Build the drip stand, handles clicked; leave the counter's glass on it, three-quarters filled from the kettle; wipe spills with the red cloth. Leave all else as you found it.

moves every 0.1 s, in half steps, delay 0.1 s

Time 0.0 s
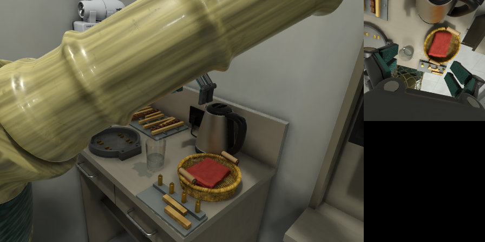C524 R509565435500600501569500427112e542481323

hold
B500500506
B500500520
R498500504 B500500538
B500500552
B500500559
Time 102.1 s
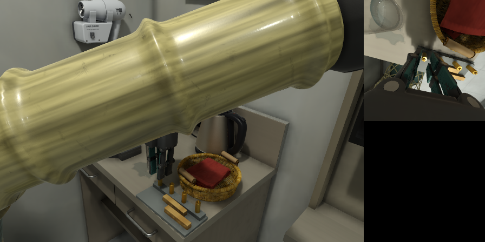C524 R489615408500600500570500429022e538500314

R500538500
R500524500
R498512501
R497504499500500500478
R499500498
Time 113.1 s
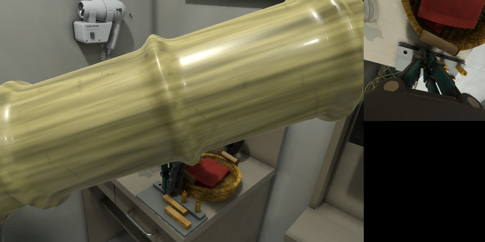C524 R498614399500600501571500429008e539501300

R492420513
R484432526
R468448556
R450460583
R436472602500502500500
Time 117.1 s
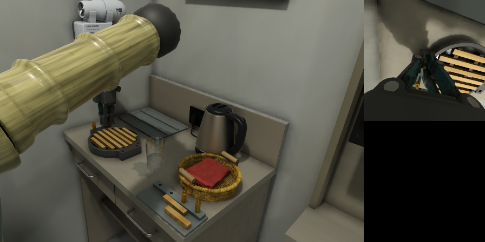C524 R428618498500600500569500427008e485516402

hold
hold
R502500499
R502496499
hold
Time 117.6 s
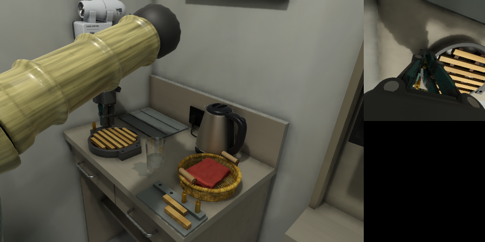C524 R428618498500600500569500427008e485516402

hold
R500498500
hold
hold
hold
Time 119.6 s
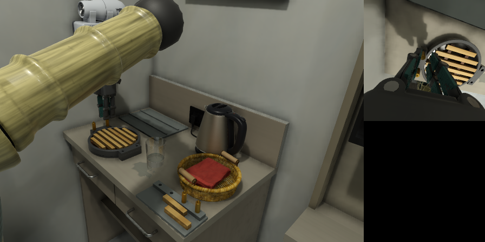C524 R430607496500600500569500427022e488510398

R551492433e553466447
R564492413
R571486401
R574480399
R574478399
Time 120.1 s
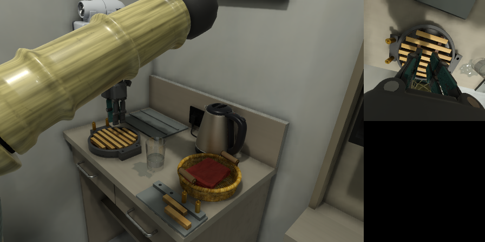C524 R447603473500600501569501427022e506501379

R574478399497498499500e564466403
R574478399e558468400
R574480399e556474394
R572486400e553484394
R575492400e551488390
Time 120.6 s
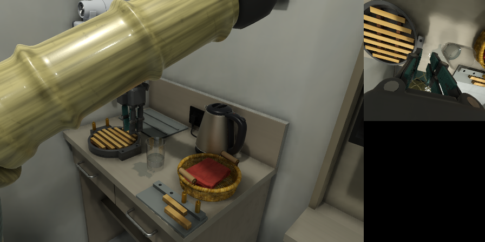C524 R467598445500600501569501428022e523493350

R574498399e547494388
R574500399e543498386
R576502398497498499500e538502382
R576504398
R574512399
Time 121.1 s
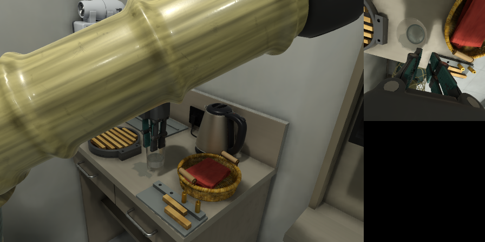C524 R487598417500600501570500429022e534493317

R572518400
R570522404
R566524412
R552522431
R533522453
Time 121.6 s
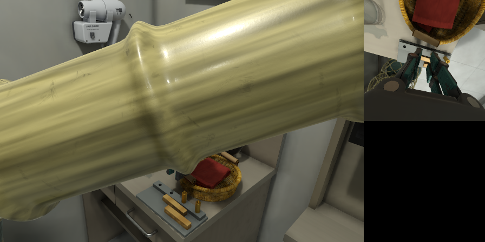C524 R505604393500600501570501429022e539500288

R518522476
R507522493
R500514500500498500500
hold
hold
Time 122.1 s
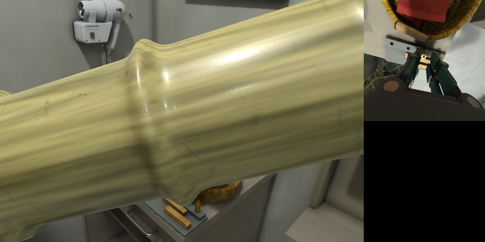C524 R507608390500600500571500429022e540502285

hold
hold
R500500500
R498500501
hold
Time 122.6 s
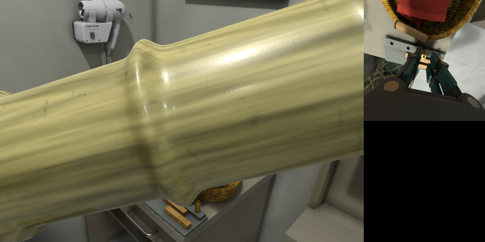C524 R507608390500600500571500429022e540502285

hold
hold
R498512501
R499526503
R501540502
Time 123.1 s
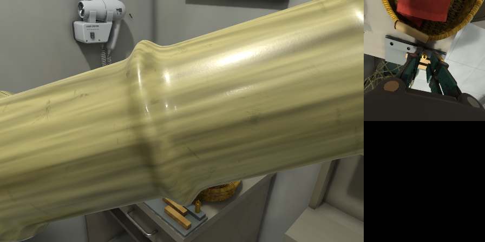C524 R507611390500600500571500429022e540503287

R500546500
R499542498
R500530500
R500514500
R498504501500500500478
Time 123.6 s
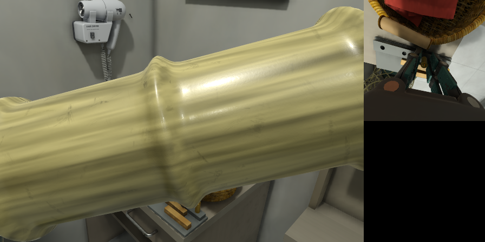C524 R507620390500600500571500429022e542507290

hold
hold
hold
R500498500
R500486500
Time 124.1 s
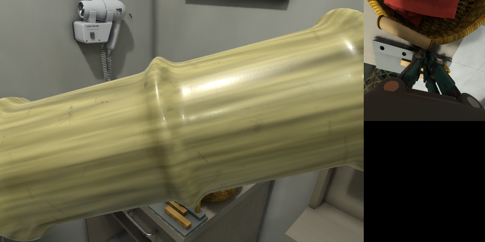C524 R507620390500600500571500429008e542507290

R500470500
R500446500
R498426501
R494424509
R485434520
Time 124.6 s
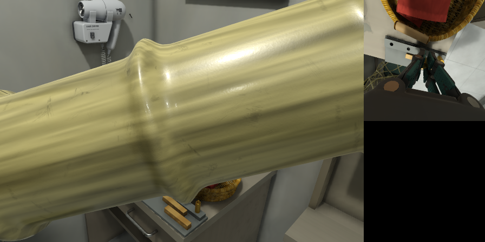C524 R507605391500600501571500429008e539500286

R467452544
R451468567500502500500
R436476587
R428478597e484480615
R423482601e480484620
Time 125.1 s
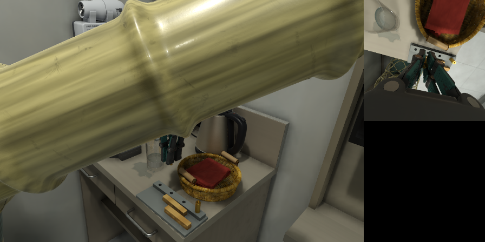C524 R493596410500600500570500429008e535492308

R425488600e473488620
R425492600500502500500
R423498601
R425502600
R430508593503500501500
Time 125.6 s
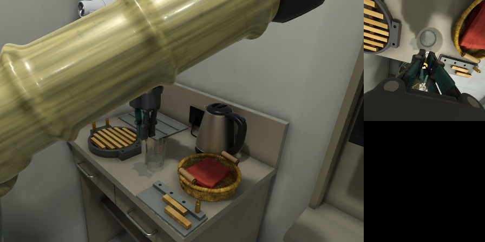C524 R472594437500600499569499428008e525490341

R440526579
R455548562503502501500
R467564547
R475570534
R486558519
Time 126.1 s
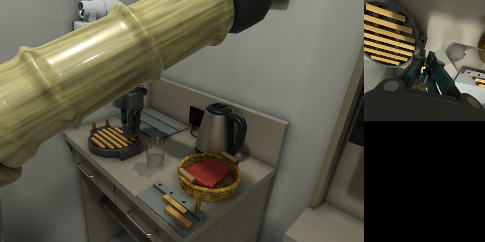C524 R460608453500600499569500427008e518499362

R496536508
R500516500
hold
hold
hold
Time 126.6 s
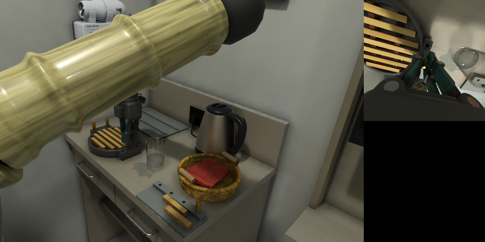C524 R459612454500600500569500427008e518501365

R493502493
R483504485
R475506478e492488503
R473510478
R482516484
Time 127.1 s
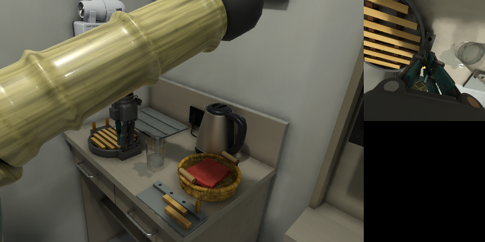C524 R454614450500600500569500427008e517499365

R494520495
R500520500
R500520500
hold
hold
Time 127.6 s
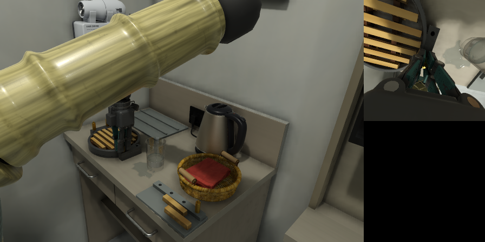C524 R453618449500600500569500427007e517501366

R501502502
R501496502
hold
hold
R500500500
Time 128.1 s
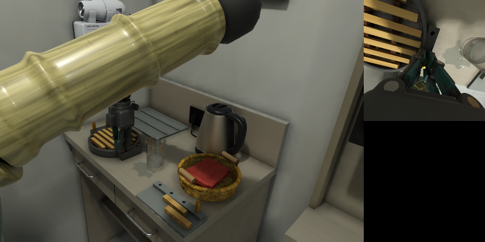C524 R453618449500600500569500427007e517501366

hold
hold
hold
R500500500500500500514
hold
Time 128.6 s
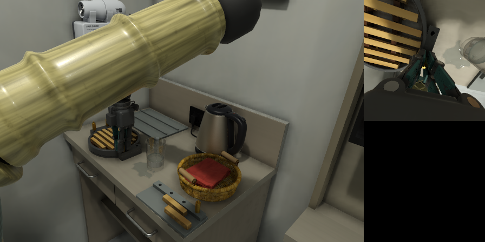C524 R453618449500600500569500427009e517501366

hold
hold
R500494500
R498482501
R500464500
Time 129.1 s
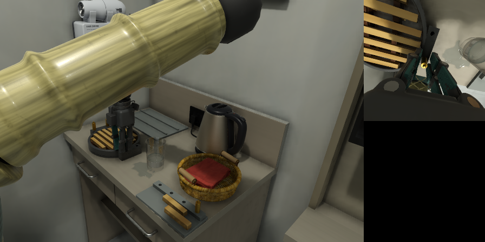C524 R454616449500600500569500427022e517500366

R502446499
R509440492
R522444473
R541454453
R561462434
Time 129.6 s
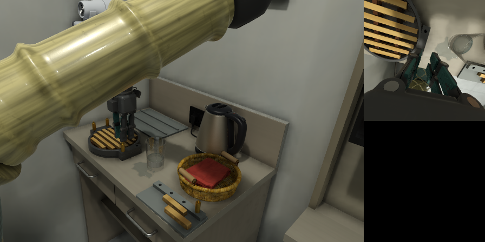C524 R459602444500600501569500427022e520493354

R576472419
R580484412498498501500
R583496409e539496386
R583504409e534500387
R583506409499498498500e532508384
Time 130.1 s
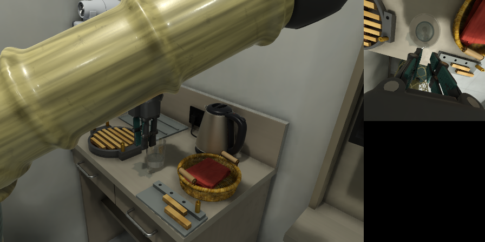C524 R480598420499600501569501428022e532491323

R583510409
R583516409
R582518408
R582518410
R578516413
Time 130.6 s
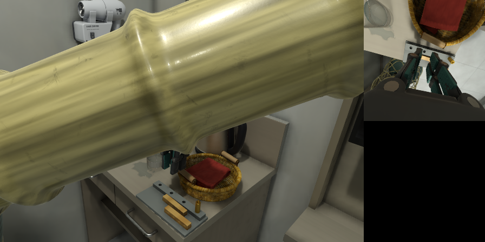C524 R503602395500600501570501428022e538497290

R569516424
R551516443
R534518465497498499500
R516522484
R505522497499500498500
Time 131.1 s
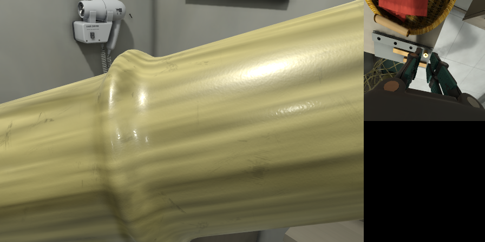C524 R516607381499600500571501429022e539503273

R500512500
hold
hold
hold
R501510502
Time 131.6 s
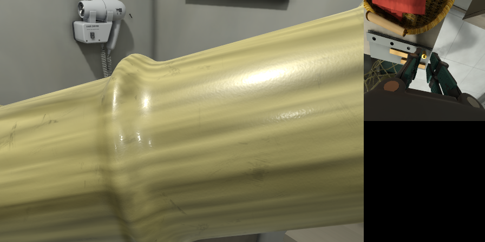C524 R516608381500600500570500429022e539504274

R501524502
R498540501
R498548501
R500542500
R500530500
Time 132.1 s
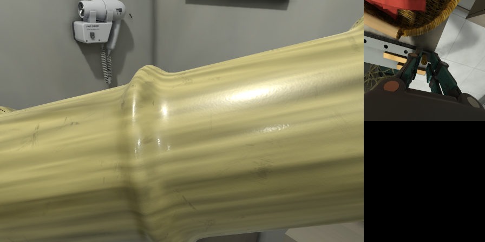C524 R516619381500600500570500429022e541508277

R498514501
R497504499500500500478
hold
hold
hold
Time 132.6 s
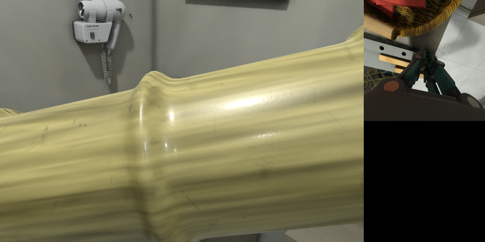C524 R516621381500600500570500429008e541508278

R500496500
R500486500
R498470501
R498446501e492484481
R499426503
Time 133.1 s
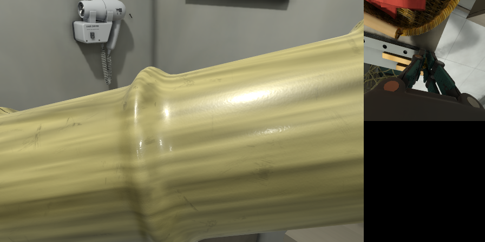C524 R516614381500600500570500429008e540506275

R494424509
R487436523
R473456550
R460472576
R447482597
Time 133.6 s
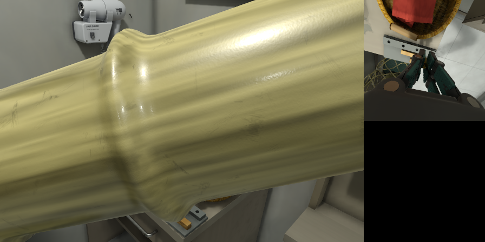C524 R510599391500600500570500429008e538497284

R441480608
R438480612502502499500
R438484612
R439490609
R438494612
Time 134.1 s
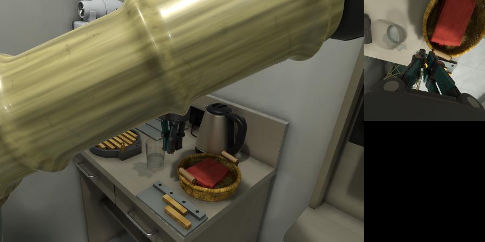C524 R494595421501600499570499428008e533491318

R437496613
R438498612501502502500
R441502608
R444508603
R453526588
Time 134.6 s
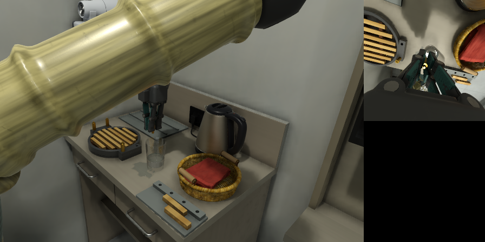C524 R477595451500600499569499428008e523494350

R462546569
R473564552
R480572538
R489558522e490526531
R495536511
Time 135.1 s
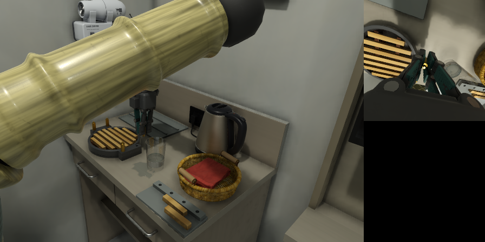C524 R470610465500600499569500428008e517503367

R500516500502502499500
hold
hold
hold
R493500493
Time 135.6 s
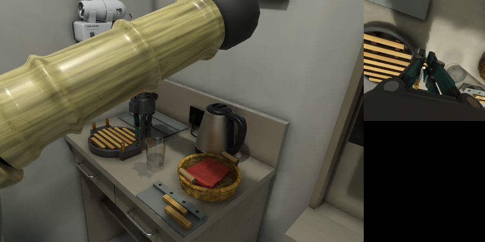C524 R469612465500600500568500427008e517504368

R484504484
R477506477500498500500
R476510475
R484516484
R493522493
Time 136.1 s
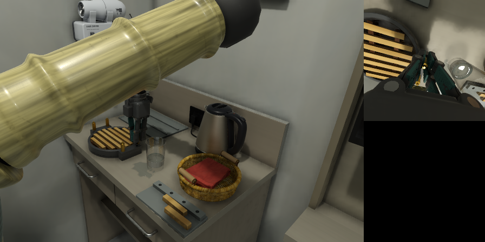C524 R465615460500600500569500428008e517503367

R499522498
R500522500
hold
hold
R501502502
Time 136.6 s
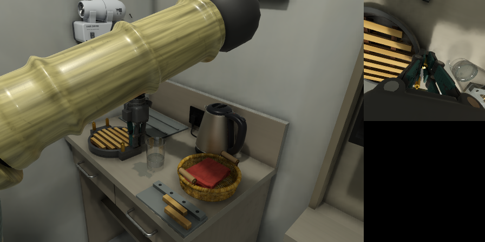C524 R464618459500600500569500428008e517505368

R501498502
R501496502
hold
hold
R500500500
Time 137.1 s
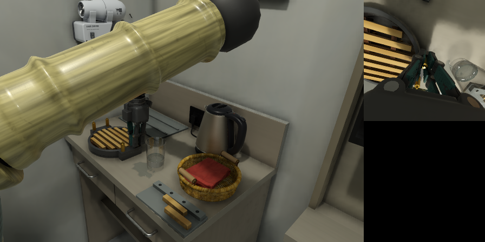C524 R464618459500600500569500428008e517505367

hold
hold
hold
R500500500500500500514
hold
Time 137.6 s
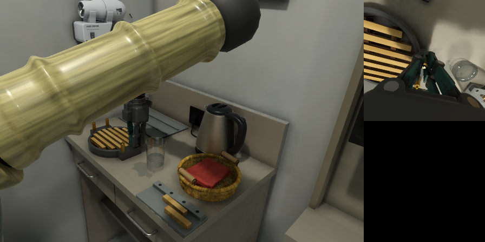C524 R464618459500600500569500428009e517505367

hold
hold
R500494500
R500480500
R500464500500500500478
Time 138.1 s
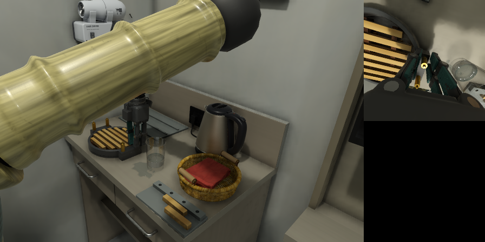C524 R465616459500600500569500428022e517504367

R502444499500502500500
R507432488500506500500
R517430469500514500500
R528442445500524500500
R540466424500536500500
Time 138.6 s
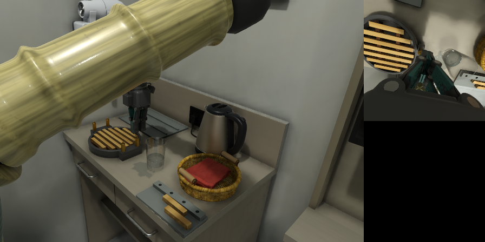C524 R468600453500600500561500421000e520494356

R549484409499544498500e522458412
R554496398497546499500e524460404
R557498391498550501500
R560500389500552500500
R562504388499552498500
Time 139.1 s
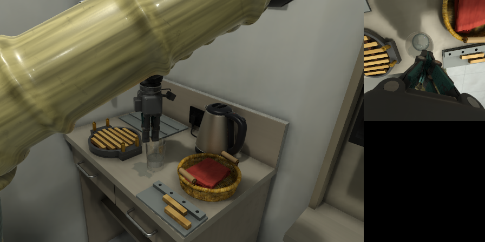C524 R483598425500600501520501402000e527484328

R557510391497550499500
R557518391498550501500
R559522392498550501500
R558526390497550499500
R557530391497550499500
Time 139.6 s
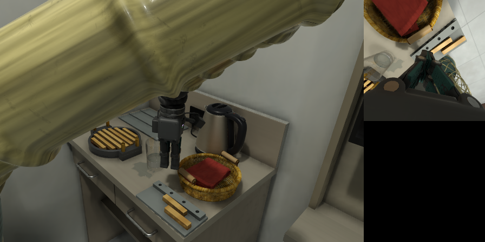C524 R499603395500600501472501404000e531483297

R554532395499550498500e499508399
R556538397499548498500
R553538403497544499500
R542534420497538499500
R532530440497528499500
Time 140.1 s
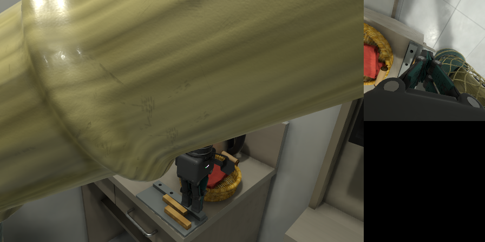C524 R513612369499600501435500424000e531489270

R518524466499516498500
R508518487
hold
R501502502497500499500
hold
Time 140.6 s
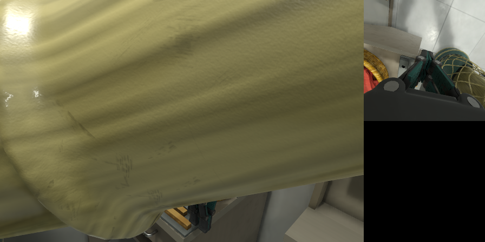C524 R515616364500600500430500429000e532491267

hold
R498510501
R497522502
R497530502
R495528503
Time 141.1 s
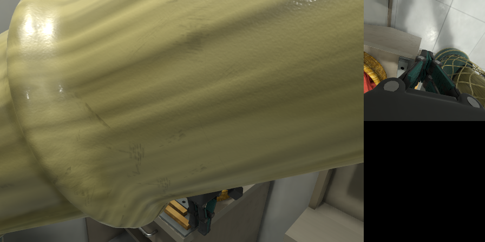C524 R515621364500600500430499429000e533492270

R486516515
R473504528
R466500533
R465498534
R466500533502500499500
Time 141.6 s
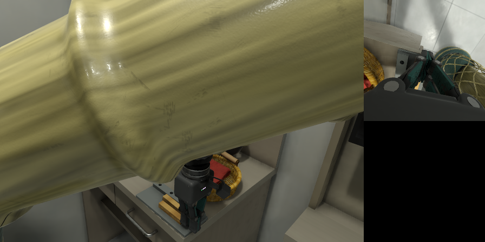C524 R508623371500600499430500429000e534491281

R466500533
R466498535
R466498535
R466500533
R468500531
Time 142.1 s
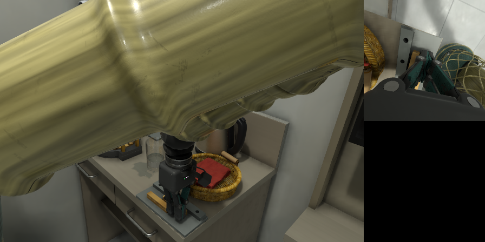C524 R499623380500600500429500429000e534489295

R472500526
R479500522
R488500511
R497498502
R502490499
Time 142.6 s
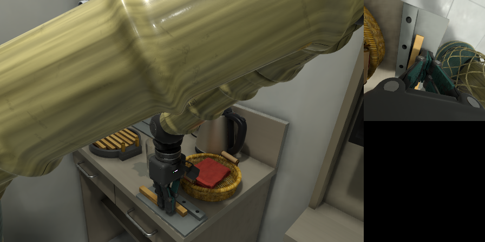C524 R495623385500600500429500429000e533488302

R502480499500500500519
R498472501
R493472507
R477482523
R463494538
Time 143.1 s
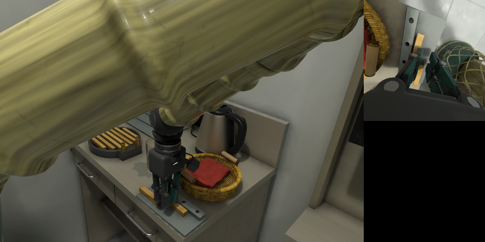C524 R493617386500600500430500429019e532484301

R454500546
R454500546
R466500533
R480500521
R490500510
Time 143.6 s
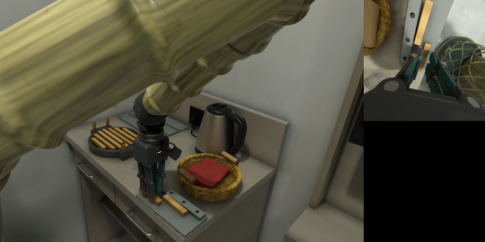C524 R483617396501600500430500429019e529483316

hold
hold
hold
R501506502
R501512502
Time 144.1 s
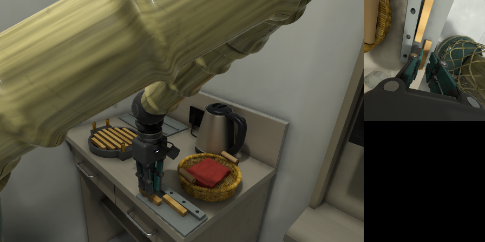C524 R483617397500600500430500429019e529483317

R501520502
R500524500
R500522500
R500516500
hold
